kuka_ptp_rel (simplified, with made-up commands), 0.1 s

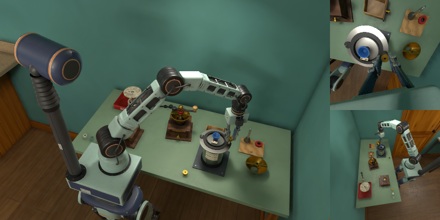R joints 48 42 -11 75 8 64 -88, 380 -479 229, 0 1 -100, 49 -87 0, 24. Torso joints 416. Base. Camera -604 -461 1274, 69 24 -68, 33 -94 1

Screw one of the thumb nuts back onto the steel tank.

PTP_REL {A1 0.04, A2 0.19, A3 0.03, A4 0.08, A5 0.03, A6 -0.26, A7 -0.03}
GRIP(18.0)
